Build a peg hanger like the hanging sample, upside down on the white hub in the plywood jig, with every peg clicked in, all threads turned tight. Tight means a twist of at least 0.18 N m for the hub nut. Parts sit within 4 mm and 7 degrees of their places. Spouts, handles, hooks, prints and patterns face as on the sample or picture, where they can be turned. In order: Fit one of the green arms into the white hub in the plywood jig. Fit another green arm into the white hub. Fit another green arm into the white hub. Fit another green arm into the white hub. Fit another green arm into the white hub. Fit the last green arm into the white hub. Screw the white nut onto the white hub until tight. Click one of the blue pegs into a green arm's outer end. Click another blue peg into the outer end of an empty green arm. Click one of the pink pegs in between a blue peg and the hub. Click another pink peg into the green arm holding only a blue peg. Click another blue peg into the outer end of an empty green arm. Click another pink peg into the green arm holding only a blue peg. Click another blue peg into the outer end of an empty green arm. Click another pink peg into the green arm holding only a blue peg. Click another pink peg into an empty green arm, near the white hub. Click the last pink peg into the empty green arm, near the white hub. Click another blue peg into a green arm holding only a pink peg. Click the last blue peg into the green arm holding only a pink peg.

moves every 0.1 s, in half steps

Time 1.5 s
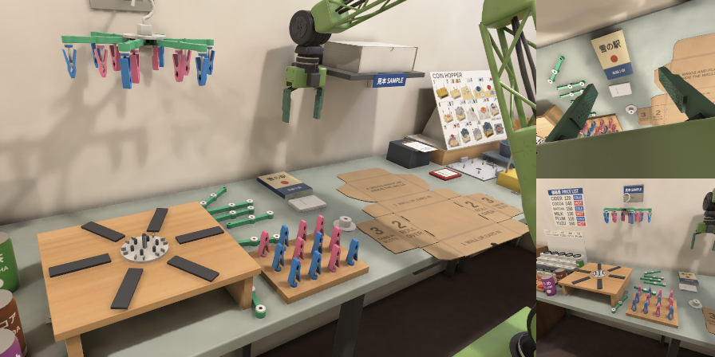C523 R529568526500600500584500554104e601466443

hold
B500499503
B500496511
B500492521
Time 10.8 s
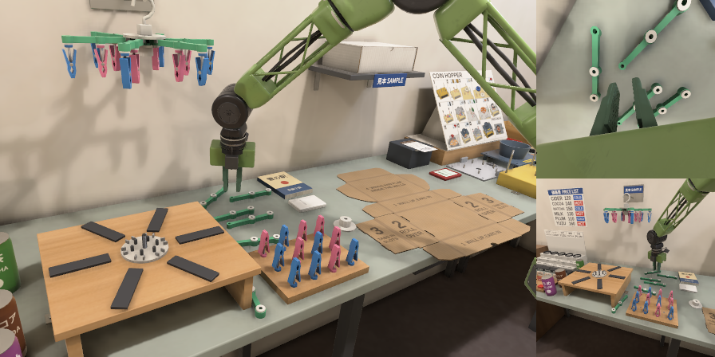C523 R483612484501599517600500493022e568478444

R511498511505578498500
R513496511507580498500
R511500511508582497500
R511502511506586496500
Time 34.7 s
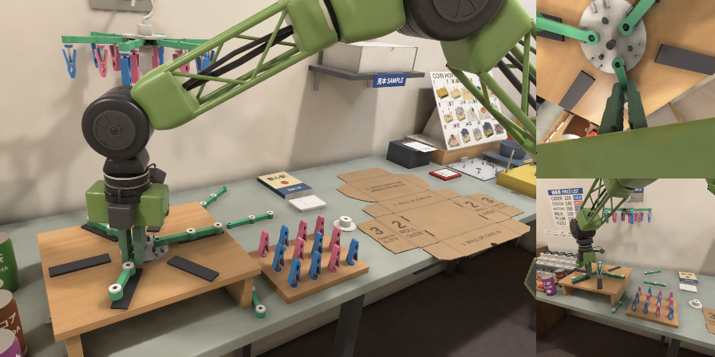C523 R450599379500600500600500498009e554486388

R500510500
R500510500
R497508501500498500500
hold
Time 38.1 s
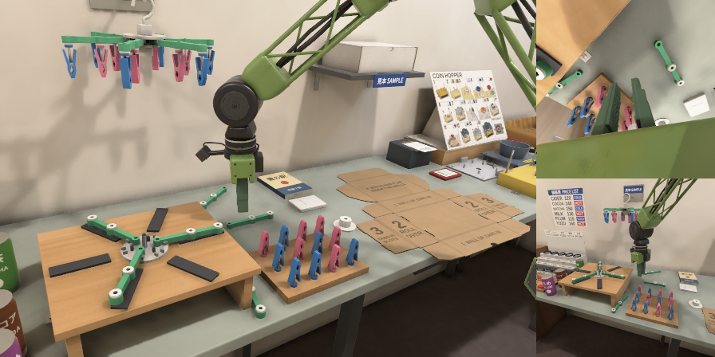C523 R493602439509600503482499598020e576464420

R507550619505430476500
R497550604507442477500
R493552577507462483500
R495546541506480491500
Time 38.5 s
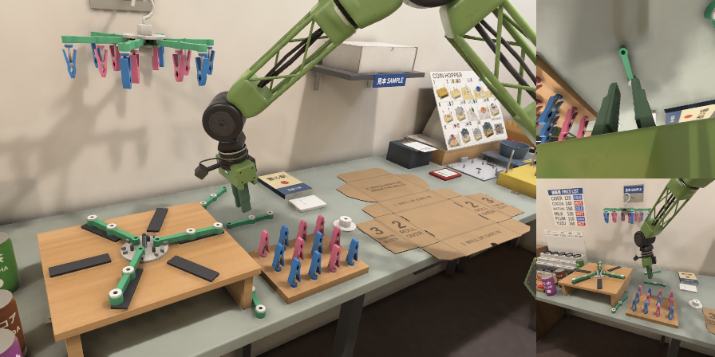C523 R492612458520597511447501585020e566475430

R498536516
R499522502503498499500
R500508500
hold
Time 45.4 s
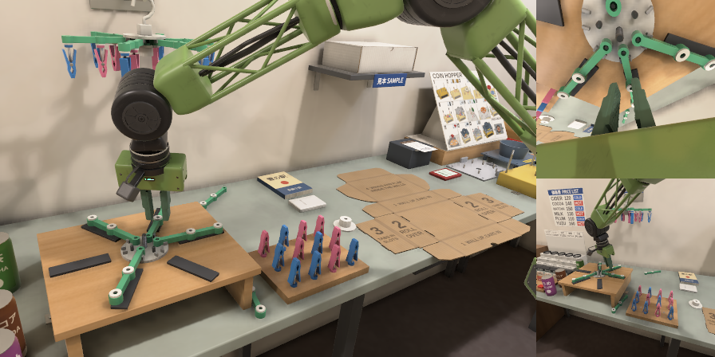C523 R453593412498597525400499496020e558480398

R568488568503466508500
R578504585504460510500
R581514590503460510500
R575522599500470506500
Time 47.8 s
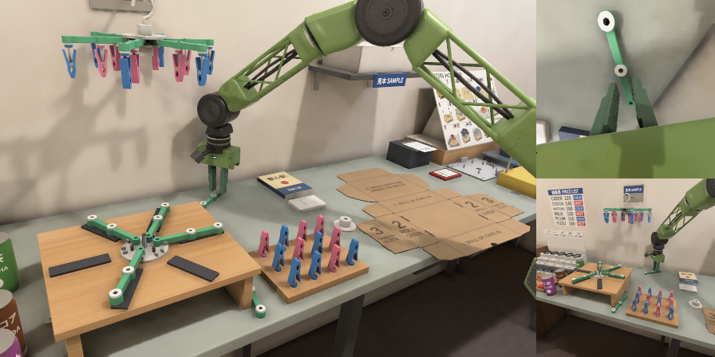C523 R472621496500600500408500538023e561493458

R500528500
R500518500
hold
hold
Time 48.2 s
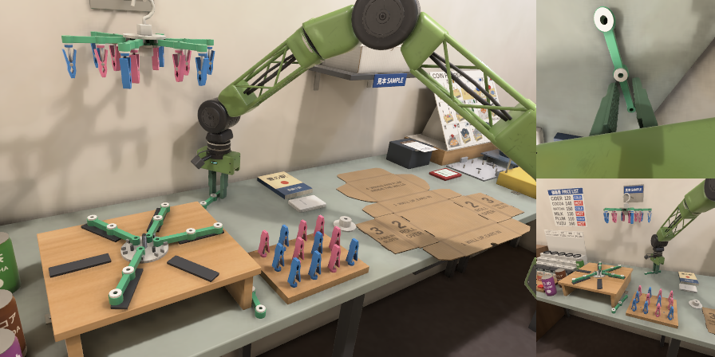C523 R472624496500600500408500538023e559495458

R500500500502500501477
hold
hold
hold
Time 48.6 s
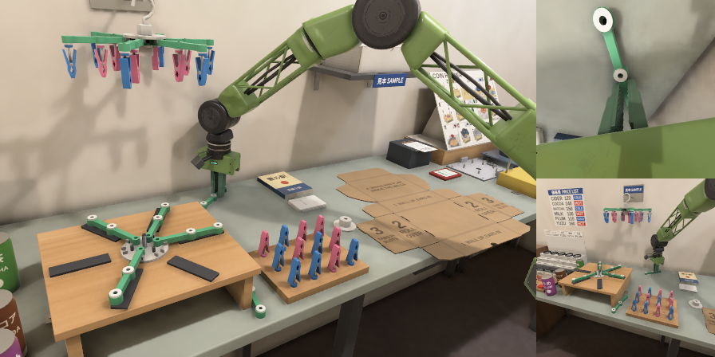C523 R472624496499600500408499538009e559495458

hold
hold
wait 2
R500484500
R500470494498504499500
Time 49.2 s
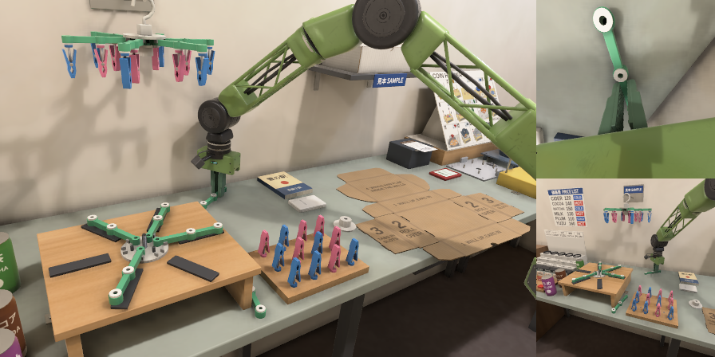C523 R472623496499600500408499538009e560494458

R504456467497520503500
R510452437497538507500
R513448406495554513500
R515452387493566517500
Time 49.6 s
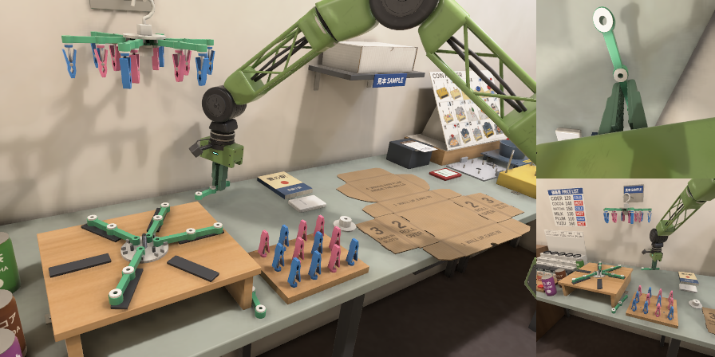C523 R473613484493600499421495561009e566483450

R512452382495568517500
R509444385496564516500
R505446384496556516500
R501450378496548516500
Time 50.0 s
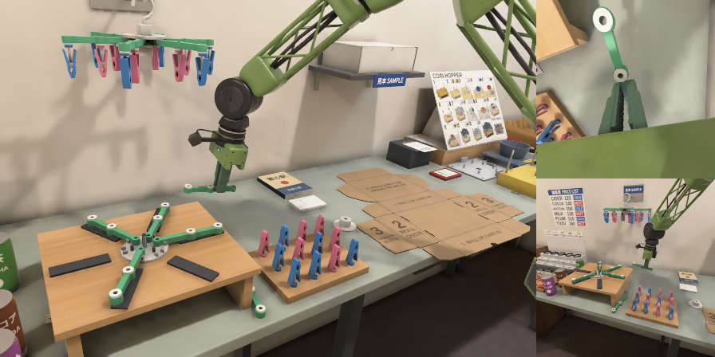C523 R475602459481598502458490590009e575468433

R496456369499536513500
R488468366499524508500
R473478367499512502500
R458480372500504496500
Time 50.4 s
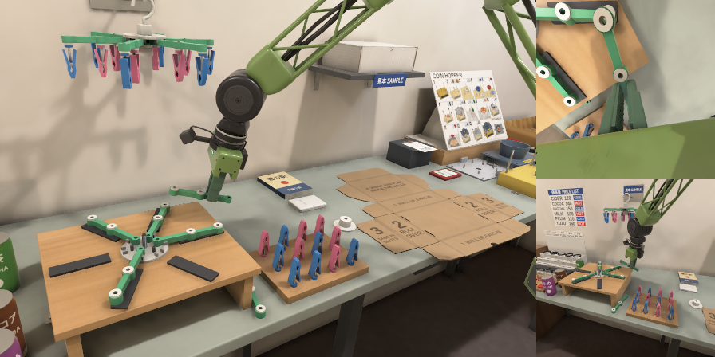C523 R473594430475597506477488597009e578461415

R438480381497494490500
R421478389497484486500
R411480398497478481500
R408484401497476480500
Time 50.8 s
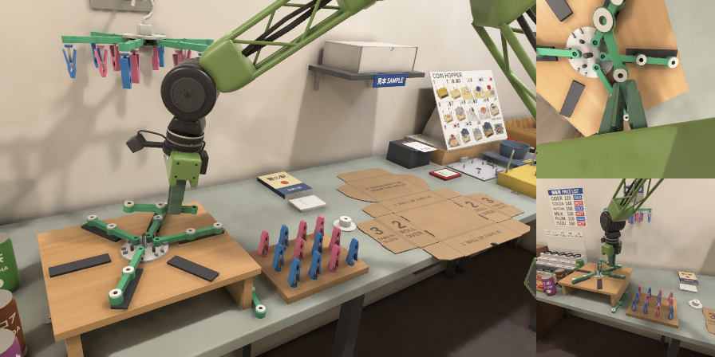C523 R457589406485599503467492594009e567471403

R409490410497478480500
R417500417498480482500
R436518438499484487500
R459534462498490493500
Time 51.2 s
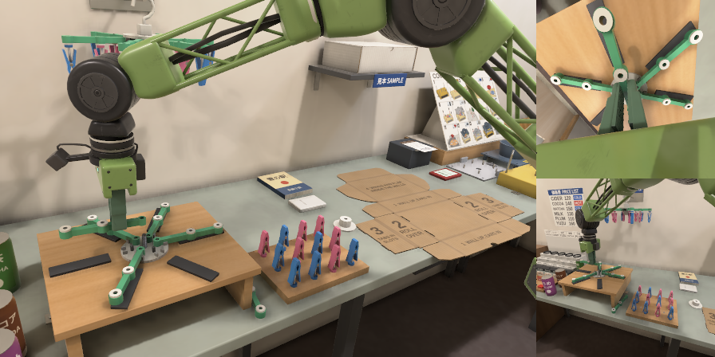C523 R440589388499600501453499588009e551491394

R480536486499496497500
R493532495
R499518497
hold
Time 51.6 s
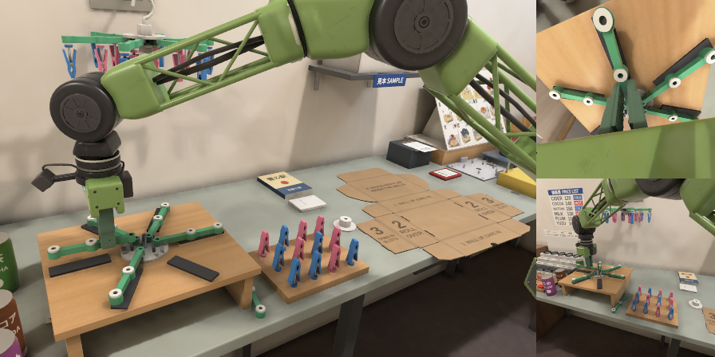C523 R437596386500600500452500588009e547496392

hold
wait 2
R499502502
R499506502
R499510502
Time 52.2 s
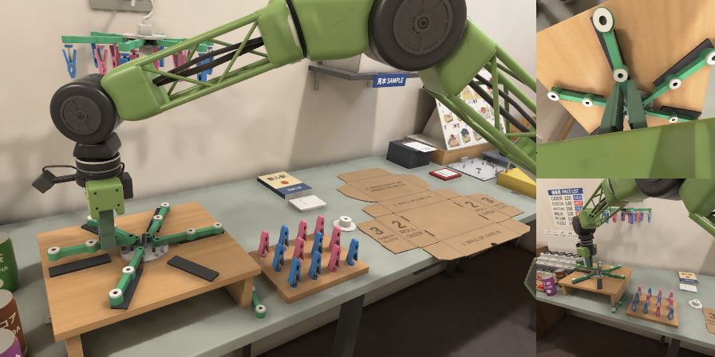C523 R437596387500600500452500588009e547497393

R500512500
R500512500
R500512500
R500510500
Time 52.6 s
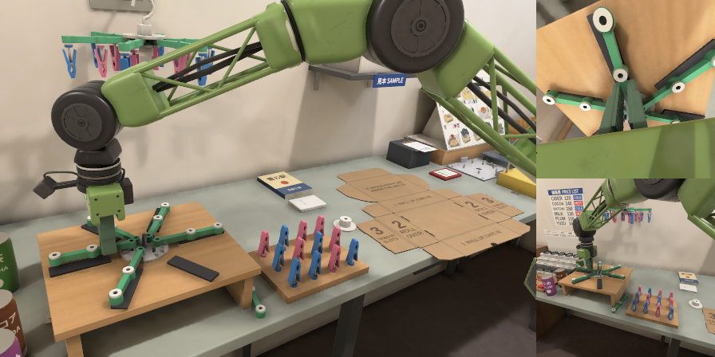C523 R437599387500600500452500588009e546497393

R500510500
R500508500
R499506502500498500500
hold
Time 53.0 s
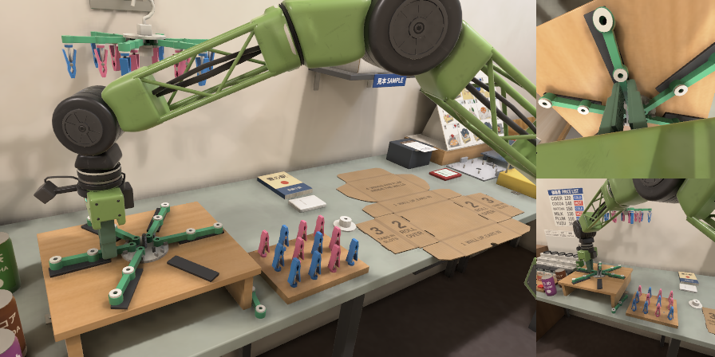C523 R437601387500600500451500587009e546498393

hold
R499500502500500500511
hold
hold
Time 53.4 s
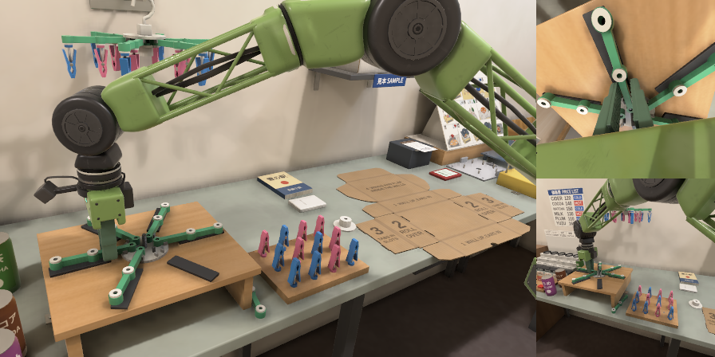C523 R437601387500600500451500587017e545498393

hold
hold
hold
R500486500
R503472499
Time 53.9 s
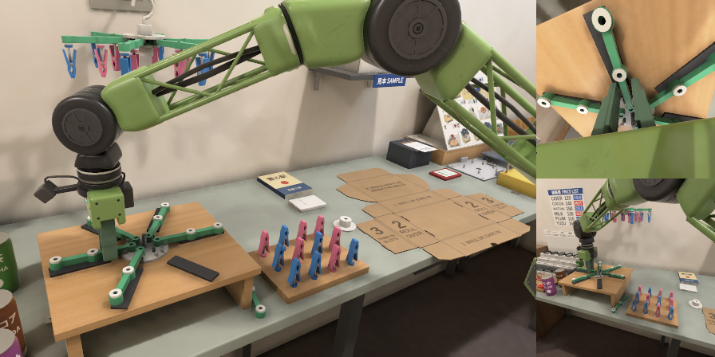C523 R437600387500600500451500587020e546498393

R516458493499510502500
R533456487499522504503
R565464478497542507500
R592480470496560511500
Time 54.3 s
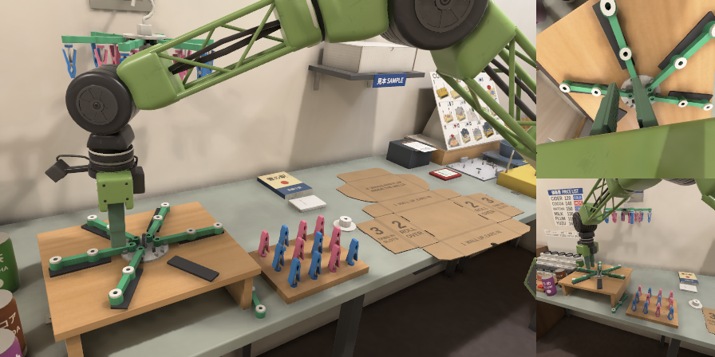C523 R444592384497600499467500594023e554486392

R603492468497568512500
R602500471500568511500
R594508475500564511503
R587506476501558509500
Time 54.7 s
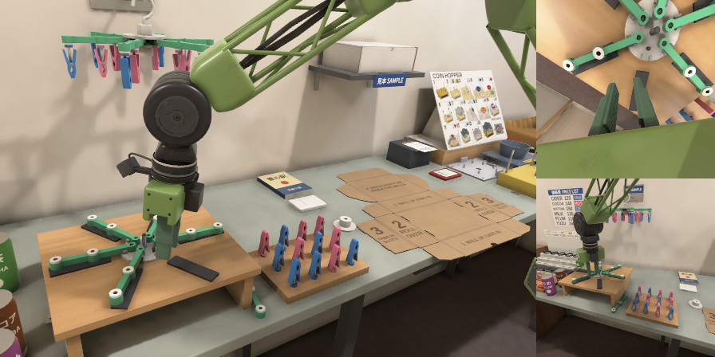C523 R466591378488599502516500599026e571468387

R583508481502554507500
R579512484503552508500
R575514489505552509500
R574518493506550507500
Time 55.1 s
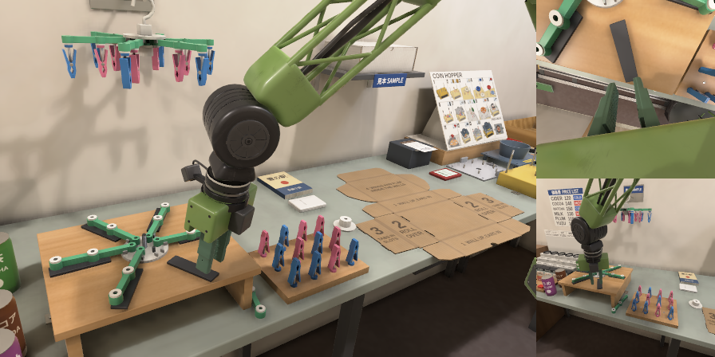C523 R483594374483598510553500585026e582459383

R571524494506548507503
R569534504506546507500
R566548513508542507500
R556560527512538509500
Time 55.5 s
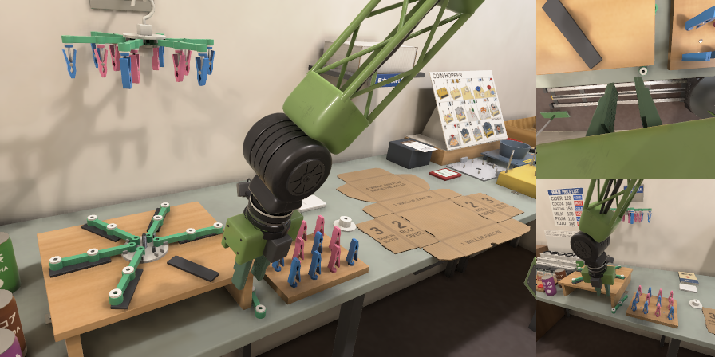C523 R498601375483596521578500563029e586456378

R538568534513532510500
R519568533510524506500
R507552520506514502500
R502528507
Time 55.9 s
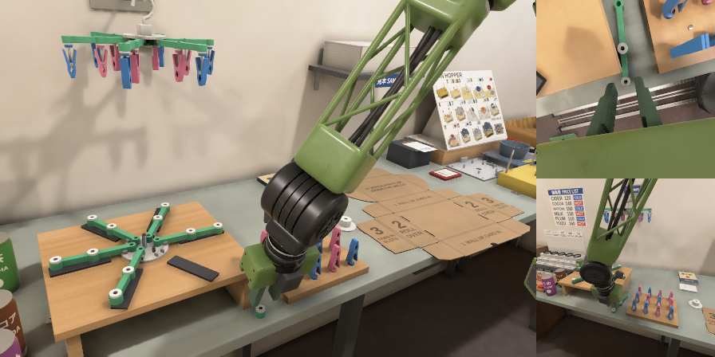C523 R503614381483594531588500548029e580461376

R499512502
R500504500502500501500
hold
hold
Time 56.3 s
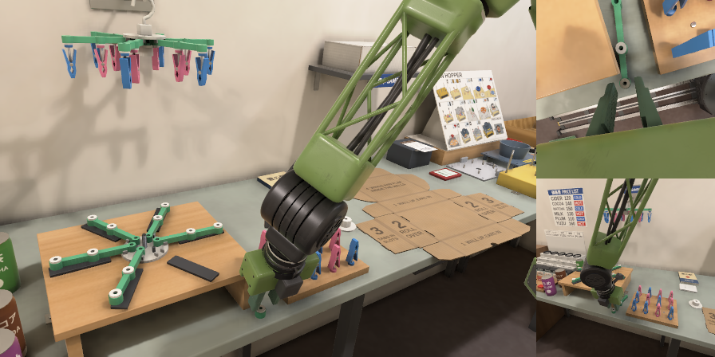C523 R503616381483593532588500548029e579462376

hold
hold
R496512500
R494524504500502500500
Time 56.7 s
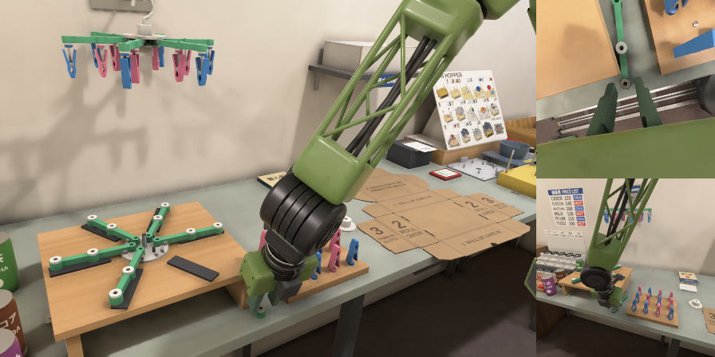C523 R503618381483593532588500547029e578463376

R494530504
R497524503500502500500
R497516501
R499506502
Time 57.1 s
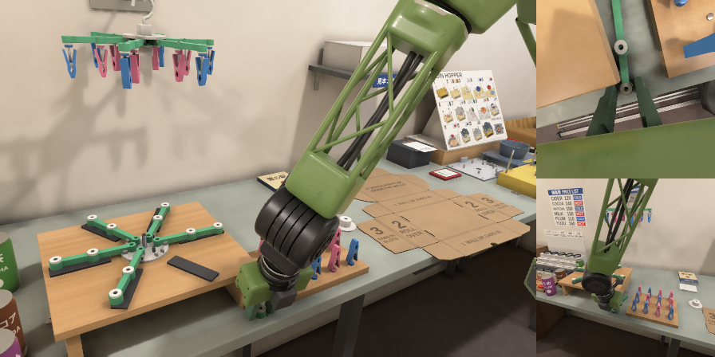C523 R502622382483593532589500546029e574466375

hold
R500498500500500500471
hold
hold
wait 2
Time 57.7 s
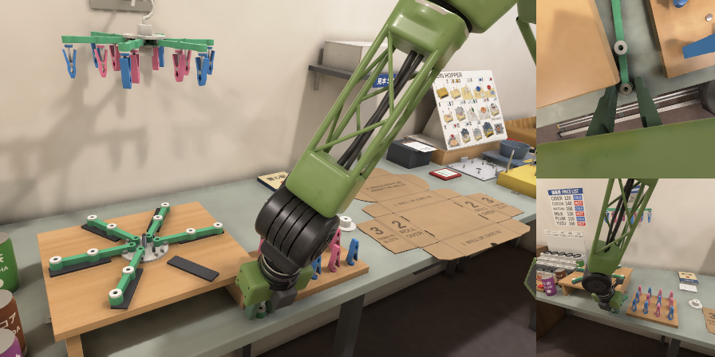C523 R502622382483593532589500546029e575466375

hold
hold
hold
hold
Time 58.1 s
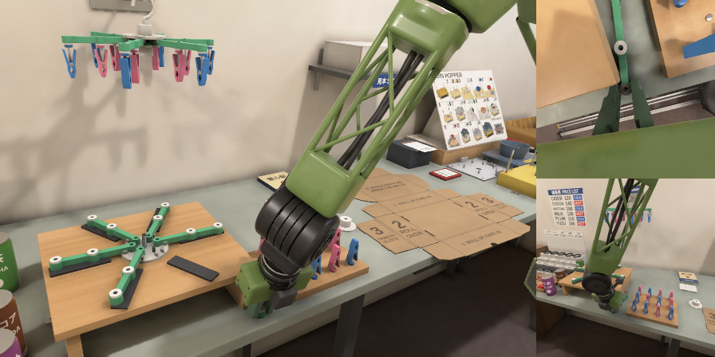C523 R502622382483593532589500546018e575466375

hold
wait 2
R502488501
R506476500500498500500
R518460503500494500500
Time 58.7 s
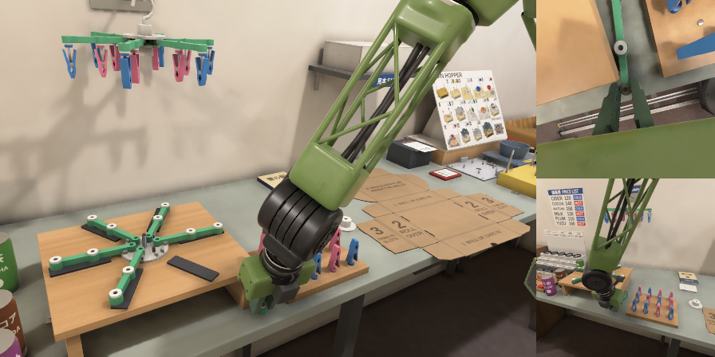C523 R503618382483593532588500547018e576464376

R528450507500492500500
R527438508500492500500
R517434507501494498500
R507436503501494498500
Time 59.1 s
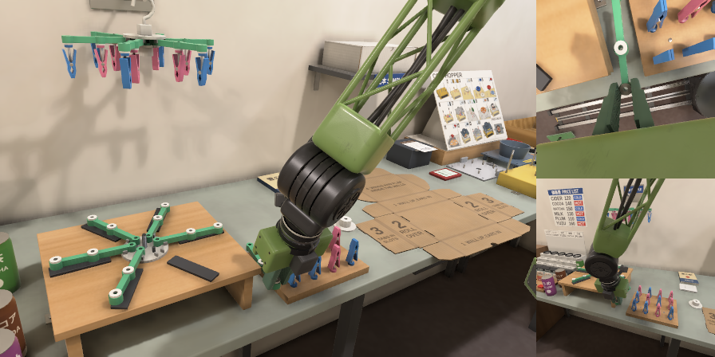C523 R508605384482593531586500552018e587455378

R502438501
R497450501500496500500
R492464499500496500500
R474470496500490500500
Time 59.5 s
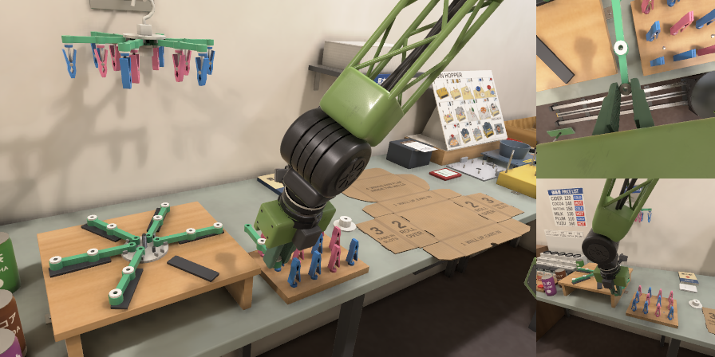C523 R507595383480593530583500555018e594450380

R452466492502482501500
R428464486502466501500
R411468480499450502500
R406478478499444502500
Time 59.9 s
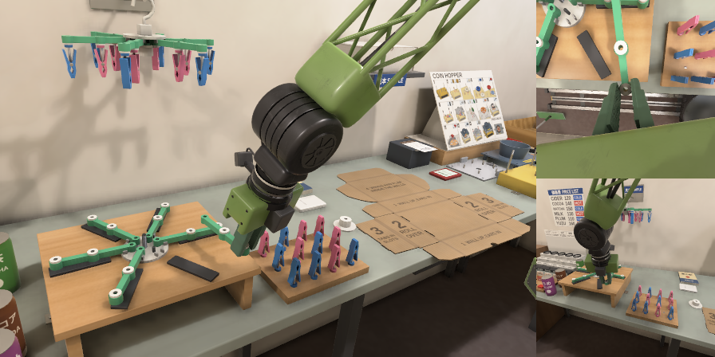C523 R491588380473593524564500577018e592451381

R412490478499444502500
R432508482500456500500
R459522490499472502500
R483530495499486502500
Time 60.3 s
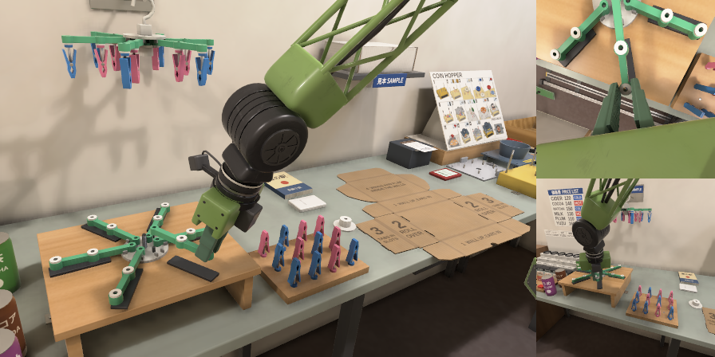C523 R478591377467593515541500591018e586456382

R496526499
R500516500
R500508500
hold
